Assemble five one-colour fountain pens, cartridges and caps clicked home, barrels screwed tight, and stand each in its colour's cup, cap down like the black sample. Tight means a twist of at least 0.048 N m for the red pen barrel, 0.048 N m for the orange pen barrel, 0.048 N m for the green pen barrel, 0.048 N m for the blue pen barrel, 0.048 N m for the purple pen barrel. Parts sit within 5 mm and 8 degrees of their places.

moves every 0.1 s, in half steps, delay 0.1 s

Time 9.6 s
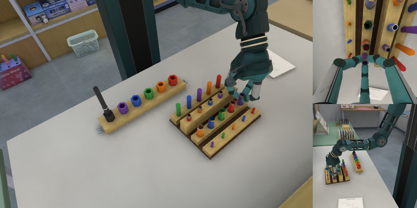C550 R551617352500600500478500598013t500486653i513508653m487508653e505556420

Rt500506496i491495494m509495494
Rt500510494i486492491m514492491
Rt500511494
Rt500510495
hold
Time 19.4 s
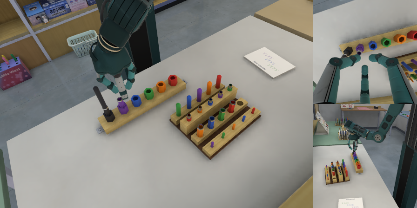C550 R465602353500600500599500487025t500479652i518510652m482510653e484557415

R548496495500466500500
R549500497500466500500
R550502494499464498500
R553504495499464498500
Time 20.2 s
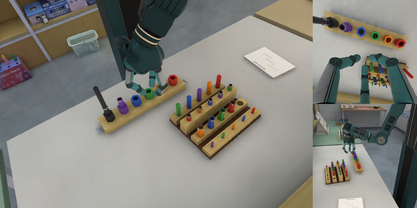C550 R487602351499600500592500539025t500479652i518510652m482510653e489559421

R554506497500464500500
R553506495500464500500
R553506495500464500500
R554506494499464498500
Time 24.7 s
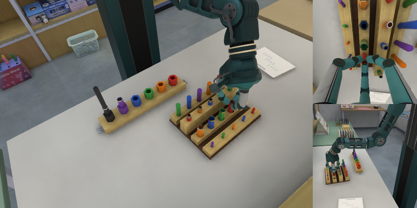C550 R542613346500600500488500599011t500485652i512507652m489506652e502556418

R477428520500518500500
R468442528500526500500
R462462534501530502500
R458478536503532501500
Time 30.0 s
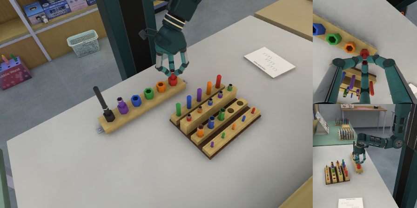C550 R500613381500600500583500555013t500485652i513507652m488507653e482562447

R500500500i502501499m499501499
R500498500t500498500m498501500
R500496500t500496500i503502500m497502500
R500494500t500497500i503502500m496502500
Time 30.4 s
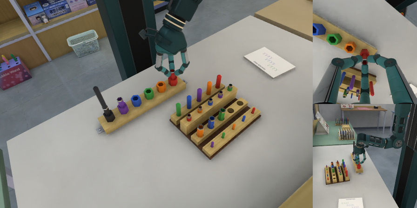C550 R500613381500600500583500555017t500482652i514508651m486508652e482562447

R502482499i503502501m496502500
R502456496500498500500t500499500
R511438482500494500500
R528442456500486500500
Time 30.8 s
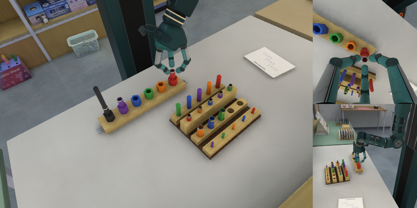C550 R501606380500600500583500556024t500479652i518510652m482510652e484562445

R544462436502476499500
R550486430502468499500
R547502434500464500500
R542510445498464501500
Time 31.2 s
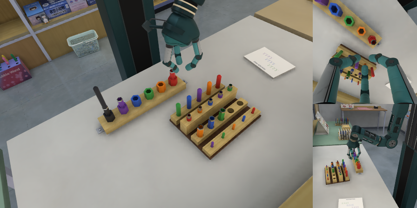C550 R510600367500600501571500571025t500479652i518510652m482510652e491561433

R536512454497464499500
R534512459499462498500
R533512460499462498500
R532512463499464498500
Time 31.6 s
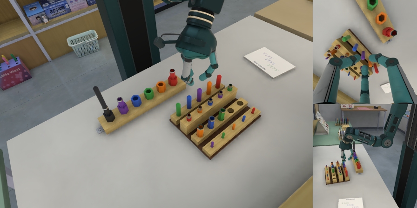C550 R518602357499600501549500587025t500479652i518510652m482510652e494560427

R532512463499464498500
R530514464498464501500
R530514464498464501500
R529514467499466498500
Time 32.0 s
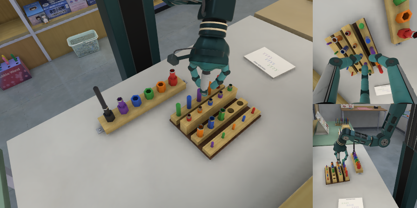C550 R525605350499600500523500597025t500479652i518510652m482510652e497558422

R529512467499468498500
R528514468499468498500
R525516472499470498500
R521518476499474498500
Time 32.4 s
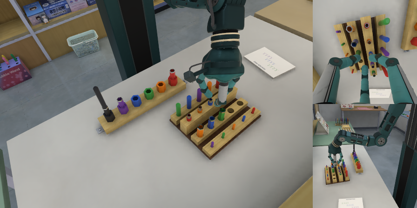C550 R531608343499600500499500600025t500479652i518510652m482510652e499556417

R515516482500482500500
R508510491500492500500
R503506498
R500504500499500498500
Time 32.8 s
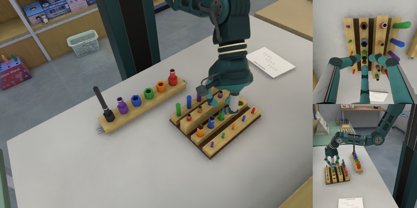C550 R534611339499600500488499599025t500479652i518510652m482510652e500555415

R498504501
hold
hold
hold
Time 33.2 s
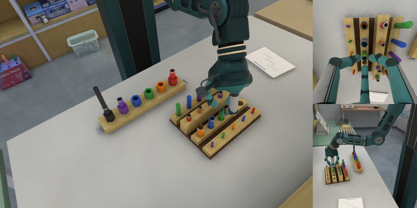C550 R533612339500600500488500599025t500479652i518510652m482510652e500555415

R500508500
R500518500
R500522500
R500522500t500502500i498499500m502499500
R500516500t500504500i496498500m504498500
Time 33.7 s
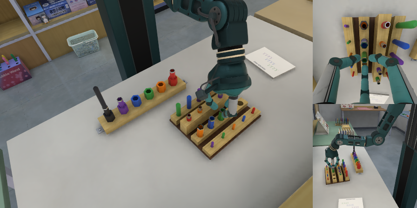C550 R533615339500600500488500599025t500479652i518510652m482510652e500555415

R500510500
Rt500504501i496498500m504498500
Rt500504501i496498500m504498500
Rt500504500i496498500m504498500
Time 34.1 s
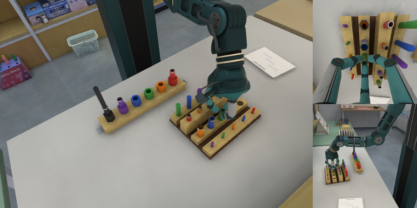C550 R533617339500600500488500599015t500484653i514508653m486508653e500555415

Rt500501500i498499500m501500500
Rt500505498i495497497m506497497
Rt500509496i490494494m511494494
Rt500512494i486492491m514492491
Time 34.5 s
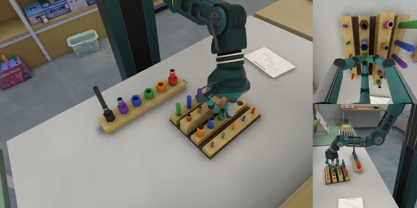C550 R533617339500600500488500599012t500486653i512507652m487507653e500555415

hold
hold
hold
R500472500m513493493
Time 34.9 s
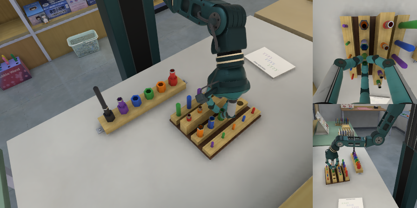C550 R533617339500600500488500599011t500486652i511507652m488507652e500555415

R497442502
R486424508500508500500
R472424516500516500500
R459438521500526500500
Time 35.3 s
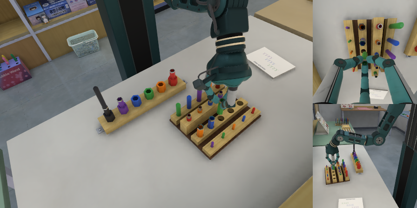C550 R531603341500600499494501600011t500486652i511507652m488507652e499556417

R448458526500530500500
R443474529503534501500
R443484529503534501500
R443490529501534502500
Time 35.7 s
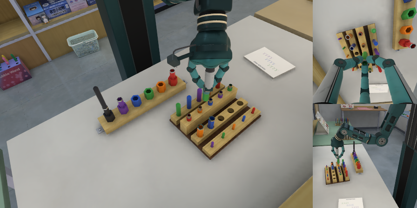C550 R519596347501600500518500598011t500486652i511507652m488507652e495558421

R442496531501534502500
R440498532501536502500
R440498532500536500500
R440498532500536500500
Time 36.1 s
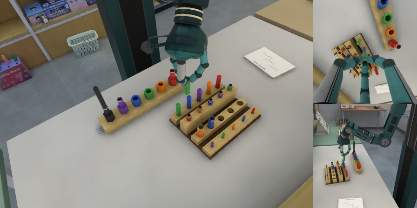C550 R506596353500600499543500590011t500486652i511507652m488507652e490560427

R441500530501534502500
R443500529501534502500
R443502529501534502500
R445504529501534502500
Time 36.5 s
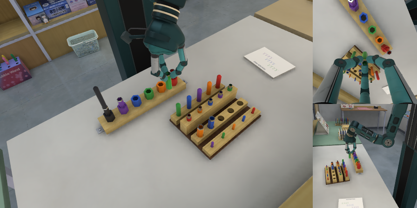C550 R494596360500600499564500577011t500486652i511507652m488507652e487561433

R447508528501532502500
R449514527500530500500
R452522525500528500500
R463532519501522502500
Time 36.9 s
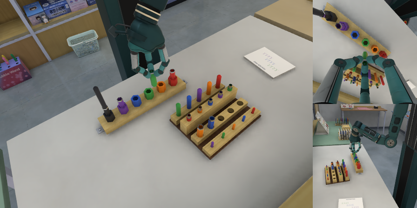C550 R483599365500600499580500560011t500486652i511507652m488507652e485562438

R475538512501514502500
R488530507
R497516502500502500500
hold
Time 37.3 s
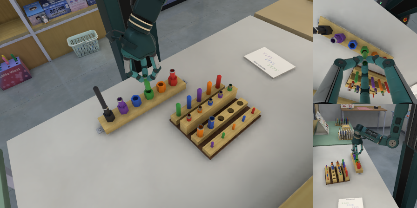C550 R479605367500600500584500555011t500486652i511507652m488507652e484562440

R502502499
hold
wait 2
R500502500
R499504498
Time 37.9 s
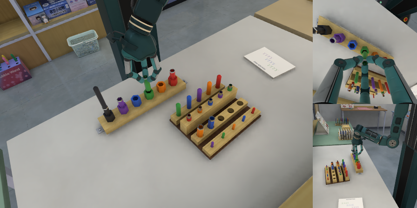C550 R479605367500600500584500555011t500486652i511507652m488507652e484562440

R497506499
R499510498
R500512500
R500512500
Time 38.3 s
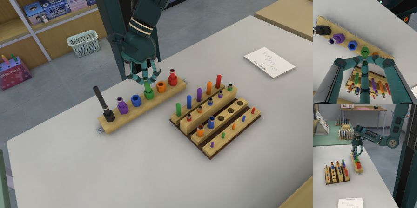C550 R479607367500600500584500555011t500486652i511507652m488507652e484562441

R501510502
R501512502t500511494i487493493
R500512500
R500512500
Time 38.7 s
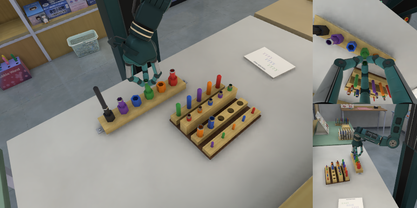C550 R479610367500600500584500555011t500486652i511507652m488507652e484562441

R500510500
R500512500
R500512500
R500510500
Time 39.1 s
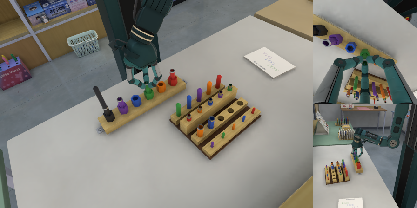C550 R479612367500600500584500555011t500486652i511507652m488507652e484562441

R500510500
R500510500
hold
R500500500
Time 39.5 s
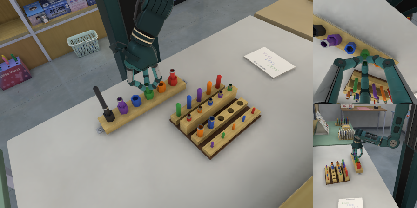C550 R479613367500600500584500555011t500487652i511507652m488507652e484562442

hold
hold
hold
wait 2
Rt500508496i490495495m510494495
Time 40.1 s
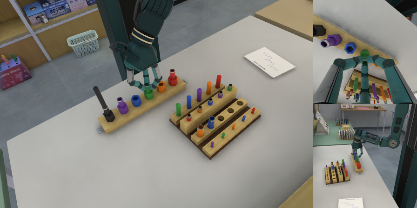C550 R479613367500600500584500555011t500486652i512507652m488507652e484562442

R500500500t500503499i497498499m503498499
Rt500499500i501500500m499500500
R500500500t500499500i501501500
R500498500t500498499i501501499m499501499
Rt500498500i502501500m498501500
R500494500t500495500i505503500m495503500
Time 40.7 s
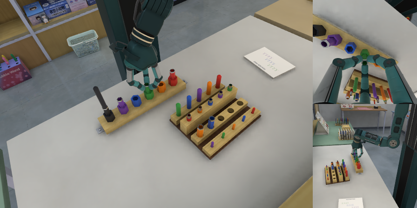C550 R479613367500600500584500555016t500483652i514508652m486508652e484562442

R500488500
R501464497m497502500
R507440489500496500500
R523440464500488500500
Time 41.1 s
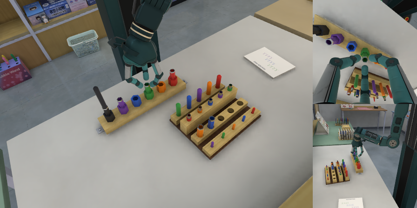C550 R480605366500600500583500555025t500479652i518510652m482511652e484562440

R541456439502478499500
R552478431502470499500
R558498436500466500500
R556508449500462500500
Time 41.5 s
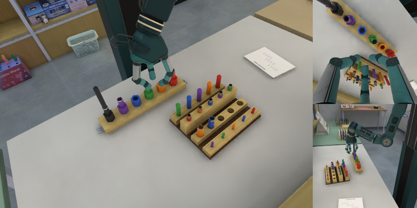C550 R490600353500600501570500571026t500479652i518511652m481511652e488560427

R553510460500462500500
R551512468499462498500
R551514473497462499500
R549514474497464499500
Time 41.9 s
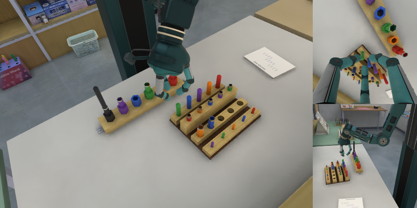C550 R501603346500600501548500588026t500479652i518511652m481511652e491559422

R548512472499464498500
R549514474499464498500
R548514475499464498500
R546514476500464500500
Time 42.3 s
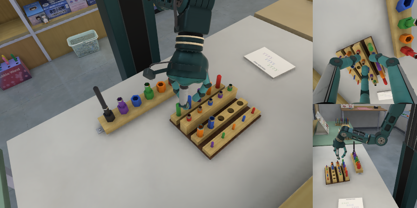C550 R512606340500600500523500597026t500479652i518511652m481511652e493557418

R545512474500466500500
R543514478499468498500
R540514477499470498500
R535516480499474498500
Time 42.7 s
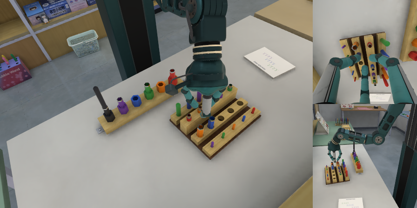C550 R521609335500600501499499600026t500479652i518511652m481511652e496555414

R528516484499478498500
R515514494500488500500
R505508497
R500504500
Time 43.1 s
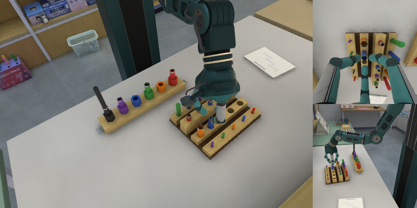C550 R525611333500600501488499599026t500479652i518511652m481511652e498554411

R498504501
hold
hold
hold
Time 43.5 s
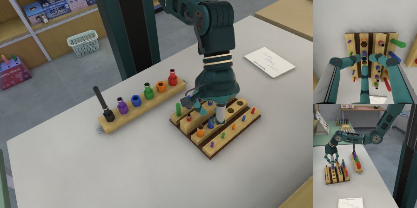C550 R525612333500600500489499599026t500479652i518511652m481511652e497554411

R502508499
R502516499497500499500
R502522499
R501524502t500503500i498499500m502499500
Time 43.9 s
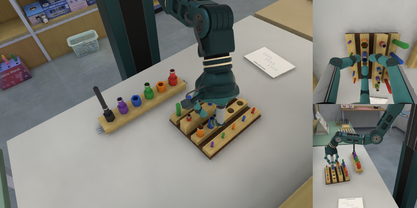C550 R525615333500600499489501599026t500479652i518511652m481511652e497554412

R500516500t500505500i496498500m504498500
R500508500
Rt500505500i496498500m504498500
Rt500505500i496498500m504498500
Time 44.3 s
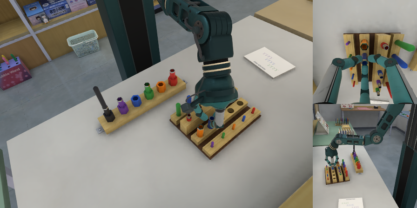C550 R525617333500600499489501599016t500485652i515508652m485509652e497554411

Rt500505500i496498500m504498500
Rt500501500i499499500m501499500
Rt500504497i494496496m506497496
Rt500508495i489494493m511494493
Rt500511494i486492492m514492492
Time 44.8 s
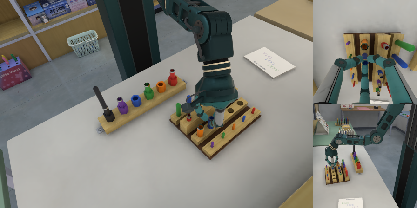C550 R525617333500600499489501599012t500487652i513507652m487508652e498554412

Ri487493493m513493493
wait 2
R500472500
R498442501
R486426504502508499500
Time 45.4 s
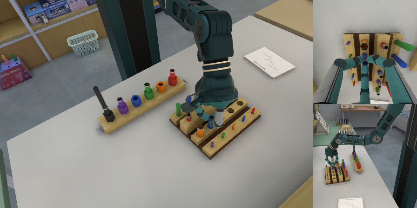C550 R525613333500600499489501599011t500487652i512507652m487507652e497554412

R470428508503518501500
R456444512501524502500
R449462516500530500500
R445478516502532499500
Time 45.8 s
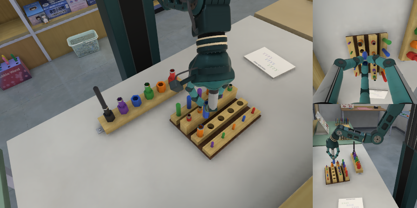C550 R518600335500600499502501600011t500487652i512507652m487507652e495556414

R444488514503534501500
R442496515501534502500
R443498517501534502500
R441500518501534502500
